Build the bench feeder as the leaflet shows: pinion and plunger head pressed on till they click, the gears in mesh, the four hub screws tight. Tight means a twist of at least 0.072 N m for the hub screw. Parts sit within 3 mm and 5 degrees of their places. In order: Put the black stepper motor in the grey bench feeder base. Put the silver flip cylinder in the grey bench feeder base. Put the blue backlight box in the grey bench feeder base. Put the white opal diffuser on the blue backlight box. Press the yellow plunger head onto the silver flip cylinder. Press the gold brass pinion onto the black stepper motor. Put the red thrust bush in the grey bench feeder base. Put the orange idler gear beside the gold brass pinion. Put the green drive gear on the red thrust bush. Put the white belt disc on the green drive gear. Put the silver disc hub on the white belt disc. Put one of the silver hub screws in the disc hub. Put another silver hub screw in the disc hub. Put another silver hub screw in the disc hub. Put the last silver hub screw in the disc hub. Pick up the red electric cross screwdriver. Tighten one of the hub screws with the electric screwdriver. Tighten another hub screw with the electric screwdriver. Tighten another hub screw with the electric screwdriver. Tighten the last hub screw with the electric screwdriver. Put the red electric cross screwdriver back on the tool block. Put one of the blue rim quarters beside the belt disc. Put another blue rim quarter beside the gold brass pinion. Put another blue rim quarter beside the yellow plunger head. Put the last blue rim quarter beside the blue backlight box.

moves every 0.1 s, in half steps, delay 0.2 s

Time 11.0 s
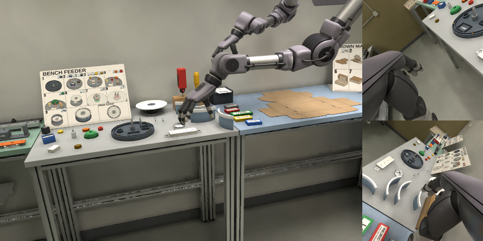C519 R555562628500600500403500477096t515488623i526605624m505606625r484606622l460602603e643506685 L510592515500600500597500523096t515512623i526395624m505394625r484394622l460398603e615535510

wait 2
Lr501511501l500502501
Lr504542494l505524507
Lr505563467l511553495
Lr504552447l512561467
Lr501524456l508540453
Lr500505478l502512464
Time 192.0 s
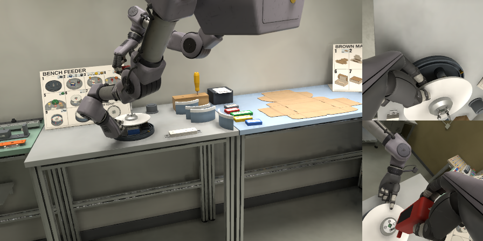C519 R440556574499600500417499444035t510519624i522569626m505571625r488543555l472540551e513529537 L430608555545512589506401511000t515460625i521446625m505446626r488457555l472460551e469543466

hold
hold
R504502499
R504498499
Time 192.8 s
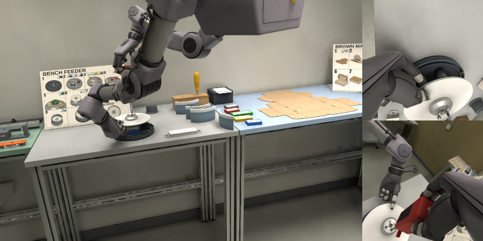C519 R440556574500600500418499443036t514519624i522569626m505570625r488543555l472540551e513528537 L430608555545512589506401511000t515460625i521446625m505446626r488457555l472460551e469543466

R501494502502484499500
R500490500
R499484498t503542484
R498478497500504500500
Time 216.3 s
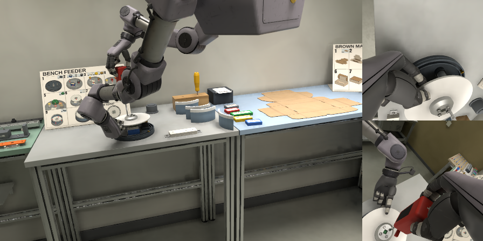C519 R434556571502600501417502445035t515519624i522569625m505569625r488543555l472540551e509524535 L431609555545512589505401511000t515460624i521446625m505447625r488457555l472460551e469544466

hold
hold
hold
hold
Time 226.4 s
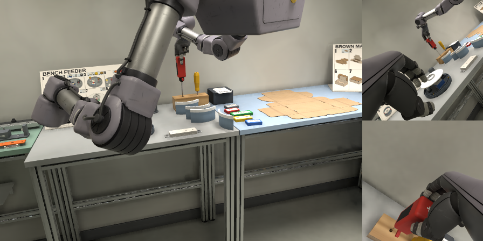C519 R497561652501600501477499597035t515519624i522569626m505570625r488543555l472540551e544535561 L428581486515583554478556420040t515480624i523425625m505426625r489460566l473463559e469548385

R501544502
R500540503
R498530501
R499520498
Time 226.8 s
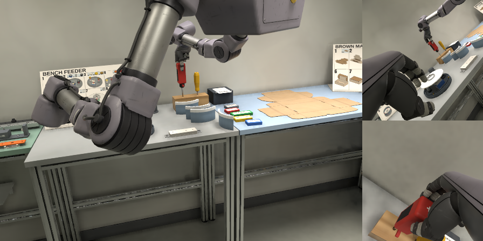C519 R497570652501600501477500597035t515519624i522569626m505570625r488543555l472540551e545536559 L428581486515583554478556420040t515480624i523425625m505426625r489460566l473463559e469548385

R500508500
hold
hold
hold
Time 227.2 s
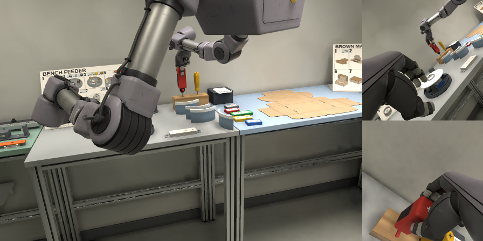C519 R497574652501600501477499597035t515519624i522569626m505570625r488543555l472540551e545537559 L428581486515583554478556420040t515480624i523425625m505426625r489460566l473463559e469548385

R500500500t503532491i499484496m500484493
Rt501511498i500495499m500494498
Rt500499500i500501500m500501500
hold
Ri500501500m500501500
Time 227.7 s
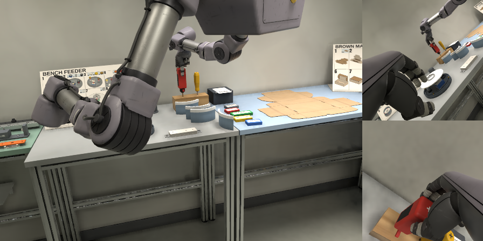C519 R497575652501600501477499597037t514518624i523570626m505570625r488543555l472540551e545537559 L428581486515583554478556420040t515480624i523425625m505426625r489460566l473463559e469548385

Rt500500499i500501500
Rt500498500i500503500m500502500
Rt500496500i501507500m500507500r500499503l500499502
Rt501495500i501508500m500510500r500499505l501498505
Rt501494500i501509500m500511500r500499505l501498506
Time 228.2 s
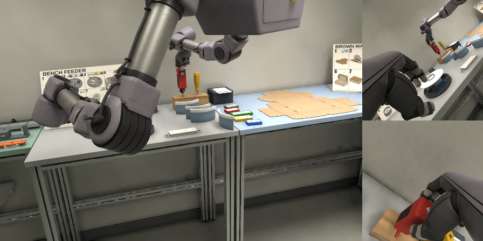C519 R497574652501600501477499597042t514516624i523572626m505572625r488543555l472540551e545537559 L428581486515583554478556420040t515480624i523425625m505426625r489460566l473463559e469548385

Rt500497500m500506500r500499506l500499505
Rr500499505l500500504
R500496500r500499505
R500474500
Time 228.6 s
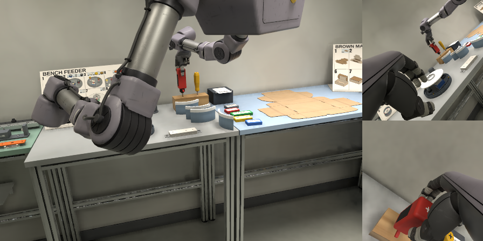C519 R497574652501600501477499597058t515510624i524582626m505583626r488541561l473538557e545537559 L428581486515583554478556420040t515480624i523425625m505426625r489460566l473463559e469548385

R498448501
R498426501
R502418499
R507428489
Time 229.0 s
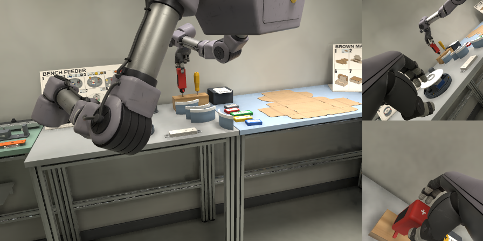C519 R497567652500600501477499597059t515510624i524583626m505584626r489540566l473538559e544535560 L428581486515583554478556420040t515480624i523425625m505426625r489460566l473463559e469548385

R512442480499498498500t500502501i500499500m500498500
R517468469497484500500t501504500
R521494461498468501500t501512499i500495499m500495499r500500498l500500499
R529518452500462500500t500502500i500498500m500497500r500500501l500499500
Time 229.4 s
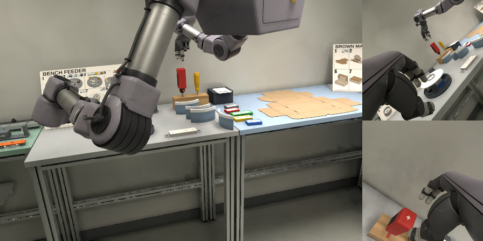C519 R499552649501600501475499597057t515511625i524583626m505583626r489540566l473538559e547535561 L427581486515583554478556420040t515480624i523425625m505426625r489460566l473463559e469548385

R533534444499460498500t500503500i500496500m500495500r500500501
R533542439497460500500t500502500i500498500m500498500r500500501
R533542439498460501500t501513498i499493499m500495499r500500498l500501498
R536544439498460501500t500501500i500498500m500498500r500500499l500501500
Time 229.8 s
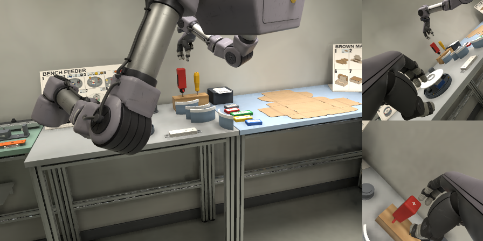C519 R504555640501600501452499588048t515516624i523580626m505579625r489540566l473537559e559542559 L428581486515583554478556420040t515480624i523425625m505426625r489460566l473463559e469548385

R536544439497460500500t500501500i500496500m500496500r500500501l500500501
R535544437497460500500t499499501i500496500m500496500r500500501
R534544436498460501500t500503500m500495500
R535544437498460501500i500495500m500496500
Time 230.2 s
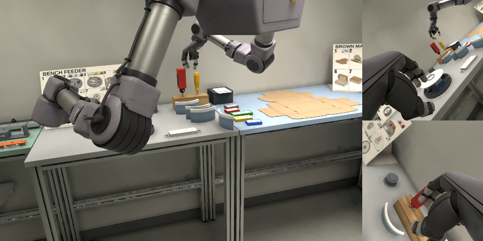C519 R511564626501600501429500570039t515521624i523575625m505575625r489540565l473538559e579547554 L428581486515583554478556420040t515480624i523425625m505426625r489460566l473463559e469548385

R535544437498460501500t500504500i500496500m500496500
R535542440497462502500i500496500m500496500
R535544440497462502500t500503500i500497500m500496500
R535544437498460501500t500504499m500498499l500500499
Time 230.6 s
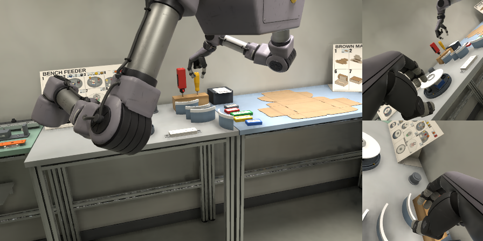C519 R519573612501600502411500546030t515524624i522569625m505570625r489540566l473537560e599546550 L428581486515583554478556420040t515480624i523425625m505426625r489460566l473463559e469548385

R535542437498460501500t501514496i499493498m500494498r500500497l500500498
R536544439497460500500t500501500i500499500m500500501r500499500l500501500
R536544439497460500500t500504500i500498500m500498500r500500499l500501500
R535544437498460501500t499493502i500503501m500502501r500500502l500500501
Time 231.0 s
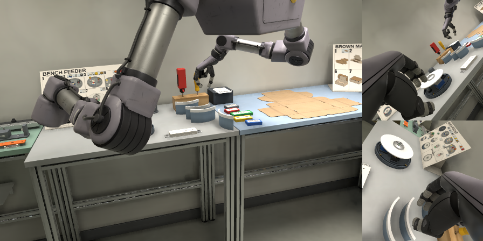C519 R526582599500600501402500518020t515530623i522565625m505565624r489540565l473537559e614540547 L428581486515583554478556420040t515480624i523425625m505426625r489460566l473463559e469548385

R535542440498462501500
R535542440500462500500m500502501
R533540441500462500500
R528536448497468500500
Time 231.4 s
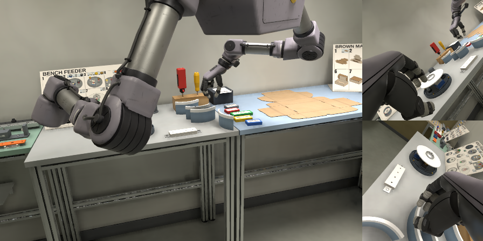C519 R534593584500600501401500485022t515529624i522565625m505565625r489540566l473538559e624535543 L428581486515583554478556420040t515480624i523425625m505426625r489460566l473463559e469548385

R522528460497476500500
R511514479500486500500
R505504494
hold
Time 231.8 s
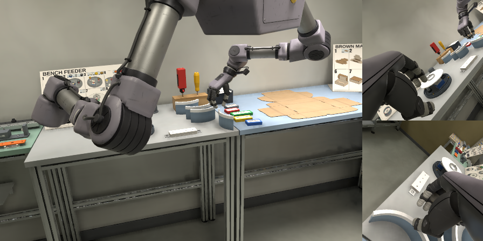C519 R539599574500600500407500464023t515528624i522566625m505566625r489540566l473538559e627535540 L428581486515583554478556420040t515480624i523425625m505426625r489460566l473463559e469548385

hold
R499516498
R500532497t500501500i500499500m500498500
R500536497i500501500m500499500
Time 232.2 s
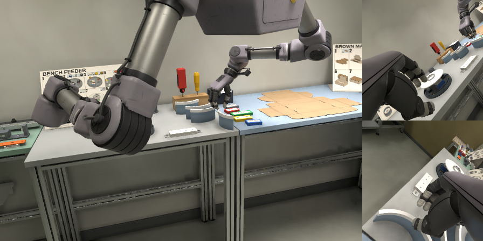C519 R540600573500600500407500463023t515528624i522566625m505566625r489540566l473538559e627535540 L428581486515583554478556420040t515480624i523425625m505426625r489460566l473463559e469548385

R502532499t501505499i500498500m500497499r500500499l500500499
R500520500t500501500i500499500m500498500r500500499l500500501
Ri500500501m500499500r500500499l500500501
Rt500504499i500498499m500497499l500500499
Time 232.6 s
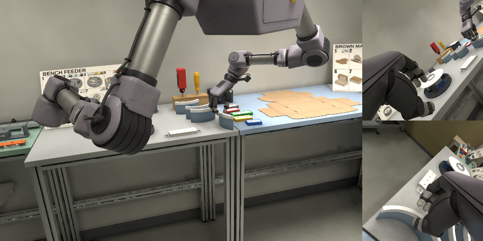C519 R540607573500600500407500463021t515529624i522566625m505565625r489540566l473538559e623541535 L428581486515583554478556420040t515480624i523425625m505426625r489460566l473463559e469548385

Rt500499501i500499500m500499500r500500501l500500499
Rt500502501i500495500m500496500
Rt500502501m500496501l500500501
Rt500505500i500495500m500495500
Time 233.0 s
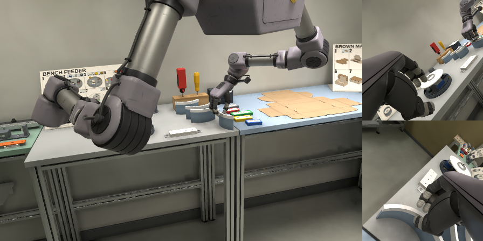C519 R540607573500600500407500463017t515531624i522564625m505562625r489540566l473538559e622542535 L428581486515583554478556420040t515480624i523425625m505426625r489460566l473463559e469548385

Rt500506500i499494500m500495500
Rt500505500i499494500m500495500
Rt500505500i499494500m500495500
Rt500501500i500495500m500499500
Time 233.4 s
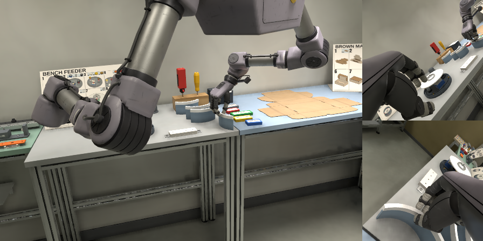C519 R540607573500600500407500463006t515536625i521558626m505556625r489540566l473538560e622541535 L428581486515583554478556420040t515480624i523425625m505426625r489460566l473463559e469548385

Rt501506498i500497499m500498499r500500499l500500499
Rt501512495i500495497m500496497r500500497l500500497
R502498499t502516494i500494497m500494497
R500480500m500494497r500500497
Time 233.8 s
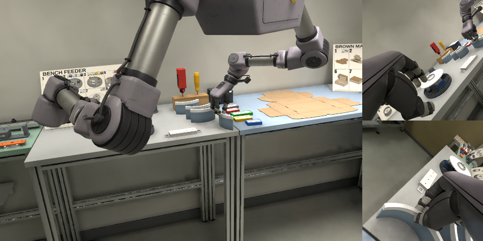C519 R540607573500600500407500463002t515537624i521555626m505554625r489540565l473538559e622541535 L428581486515583554478556420040t515480624i523425625m505426625r489460566l473463559e469548385

R501460502i499492497m500493497r500500497l500500498
R501444502l500500498
R500440500r500500497l500500498
R500450500t501514495r500500497l500500498
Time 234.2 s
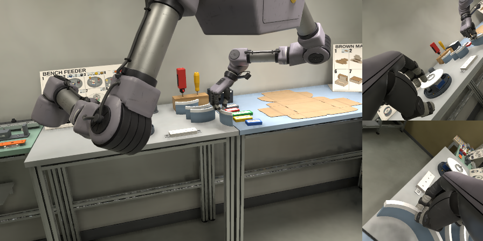C519 R540600573500600501407500463001t515538624i521555625m505554625r489540561l473538556e627535539 L428581486515583554478556420040t515480624i523425625m505426625r489460566l473463559e469548385

R500464500
R499480498r500501497l500501498
hold
hold
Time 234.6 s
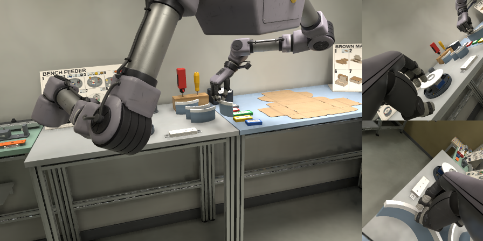C519 R540591573500600501407500463001t515538624i521555625m505554625r489540558l473538554e631526546 L428581486515583554478556420040t515480624i523425625m505426625r489460566l473463559e469548385

Rr500501499l500501498
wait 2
B500501504
B498506514
B496513530
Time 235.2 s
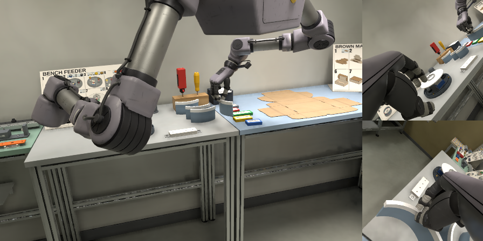C519 R540591573500600500407500463001t515538624i521555625m505554625r488542556l472539551e631526546 L428581486515583554478556420040t515480624i523425625m505426625r489460566l473463559e469548385

B493520545
R498500497 B491526557
B490529564
B490531569
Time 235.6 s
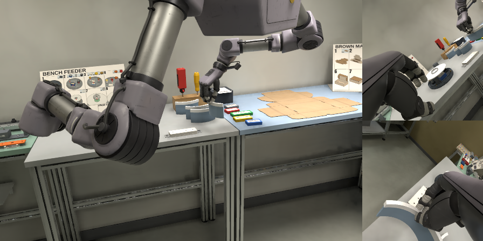C519 R525591566500600500411500454001t515538624i521555625m505554625r488542556l472539551e621526548 L422581468509583555486556418040t515480624i523425625m505426625r489460566l473463559e473548374

B489531570
B490528564
B491525558
B493520547
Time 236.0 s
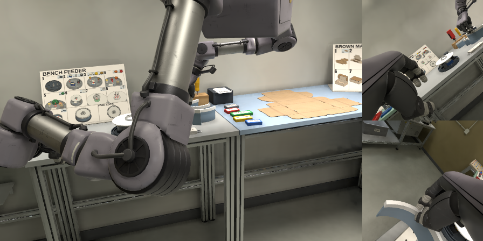C519 R498591546500600500423500436001t515538624i521555625m505554625r488542556l472539551e596526549 L418581429498583556503556417040t515480624i523425625m505426625r489460566l473463559e486548348

B496514532
B498507516
hold
hold
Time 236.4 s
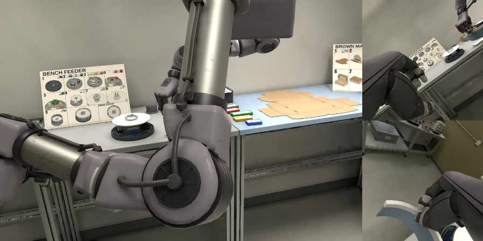C519 R484592531500600500432500427001t515538624i521555625m505554625r488542556l472539551e579526546 L419581405491583555514556418040t515480624i523425625m505426625r489460566l473463559e499548331

hold
hold
hold
hold
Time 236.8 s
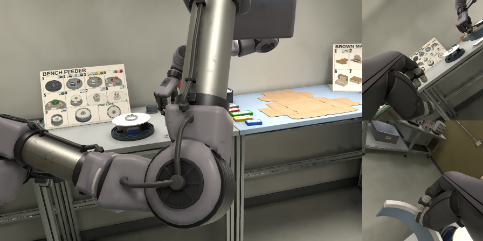C519 R484591532500600500432500427001t515538624i521555625m505554625r488542556l472539551e578526546 L419581406491583555514556418040t515480624i523425625m505426625r489460566l473463559e500548331

R483496521500520500500
R466492541500540500500
R455488553501550502500
R454488556501554502500
R453488557501554502500
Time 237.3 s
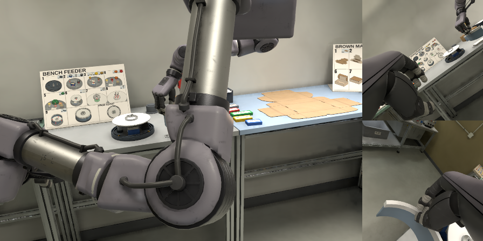C519 R480591536500600500421500438001t515538624i521555625m505554625r488542556l472539551e577526547 L419581405491583555514556418040t515480624i523425625m505426625r489460566l473463559e500548331

R451488558501556502500
R450488556501556502500
R450488556501556502500
R451488558501556502500
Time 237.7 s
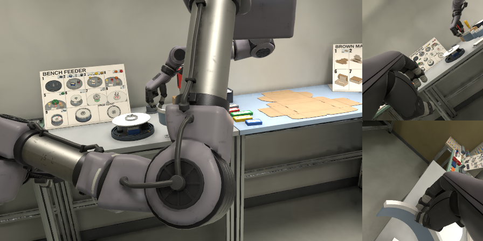C519 R470588548499600500403500474001t515538624i521555625m505554625r488542556l472539551e573532544 L419581405491583555514556418040t515480624i523425625m505426625r489460566l473463559e500548331

R451488558501558502500
R451488558503558500500
R452488555503556500500
R450486556503556500500
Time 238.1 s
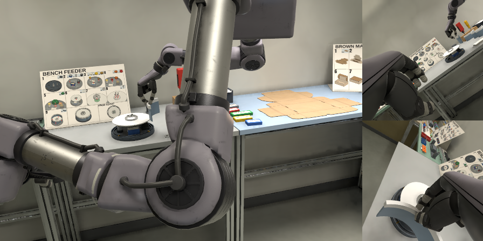C519 R460585561499600500401499517001t515538624i521555625m505554625r488542556l472539551e563542537 L419581405491583555514556418040t515480624i523425625m505426625r489460566l473463559e500548331

R451488558503556500500
R451488558503558500500
R450488556503558500500
R449488558503558500500
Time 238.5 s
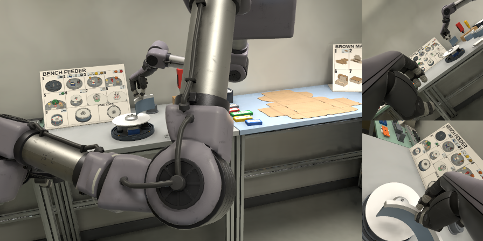C519 R450583574499600501417498555001t515538624i521555625m505554625r488542556l472539551e545550530 L419581405491583555514556418040t515480624i523425625m505426625r489460566l473463559e500548331

R450488556503556500500
R455494553503554500500
R462506545503550500500
R475520527502530499500
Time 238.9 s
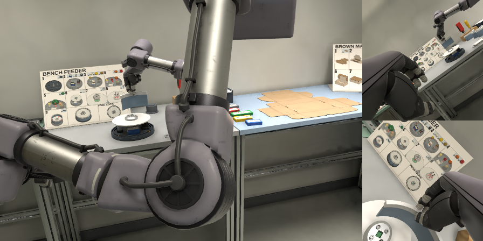C519 R439581586499600502447498585001t515538624i521555625m505554625r488542556l472539551e523549525 L419581405491583555514556418040t515480624i523425625m505426625r489460566l473463559e500548331

R487530513
R497522502
R500508500
R500500500501500502500
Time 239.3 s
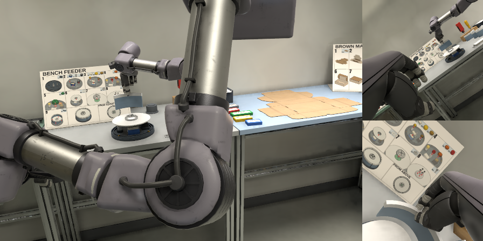C519 R434585593500600502468498595001t515538624i521555625m505554625r488542556l472539551e510545523 L419581405491583555514556418040t515480624i523425625m505426625r489460566l473463559e500548331

hold
R501500502
hold
R500502500503502498500t501513496m500493496r500501499l500501500
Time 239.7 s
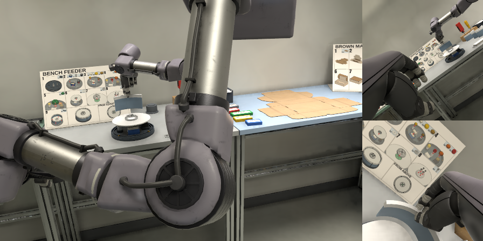C519 R434585593499600503468497595001t515538624i521555625m505554625r488542556l472539551e510546523 L419581405491583555514556418040t515480624i523425625m505426625r489460566l473463559e500548331

R500506500505504496500
R500508500503504498500
R500508500
R500508500
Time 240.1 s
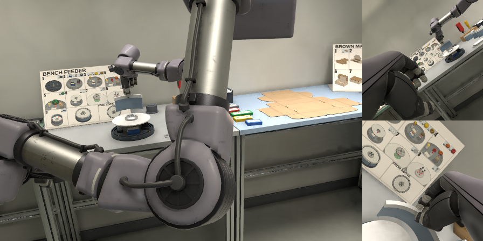C519 R434586593500600505469496595001t515538624i521555625m505553625r488543556l472540551e509546522 L419581405491583555514556418040t515480624i523425625m505426625r489460566l473463559e500548331

R500512500
R500516500
R500520500
R502526499
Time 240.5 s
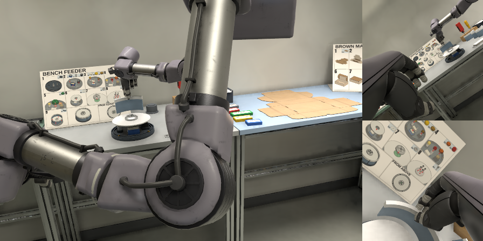C519 R434588594501600505470495595001t515538624i521555625m505553625r488543555l472540551e509546522 L419581405491583555514556418040t515480624i523425625m505426625r489460566l473463559e500548331

R499534498
R500544500
R500548500
R500540500
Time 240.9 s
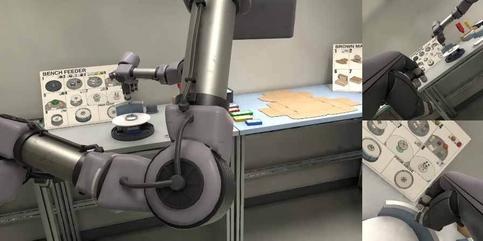C519 R434595593501600505470495595001t515538624i521555625m505553625r488543555l472540551e508546521 L419581405491583555514556418040t515480624i523425625m505426625r489460566l473463559e500548331

R500526500
R500516500
R500514500
hold
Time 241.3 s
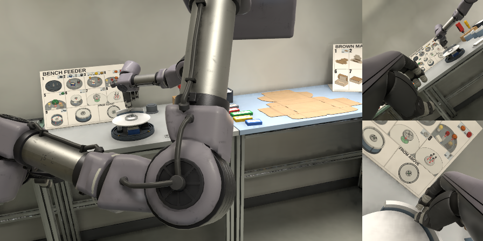C519 R434603593501600505470495595001t515538624i521555625m505553625r488543555l472540551e507546520 L419581405491583555514556418040t515480624i523425625m505426625r489460566l473463559e500548331

hold
hold
R500500500
Rt501510497i500494498m500495498
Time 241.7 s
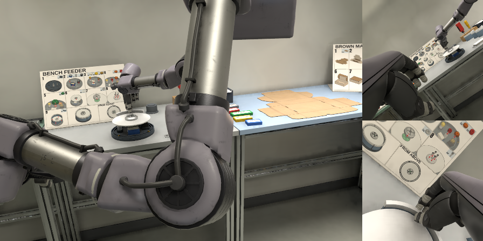C519 R434604593501600505470495595001t515538624i521555625m505553625r488543555l472540551e507546520 L419581405491583555514556418040t515480624i523425625m505426625r489460566l473463559e500548331

Rt500503499i500498499m500498499
Rt500499500i500501500m500501500
hold
Rt500499500i500501500m500501500
Ri500501500m500501500
